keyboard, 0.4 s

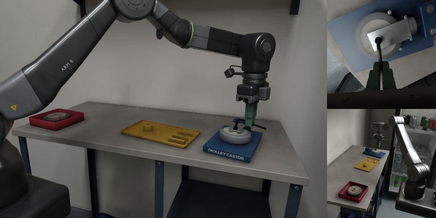R 270 229 671, 3 100 -1, 72 -1 69, 5. Base. Camera 324, 0 27 96, 100 -2 0

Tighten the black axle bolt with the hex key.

> a2 s2 e4 x5
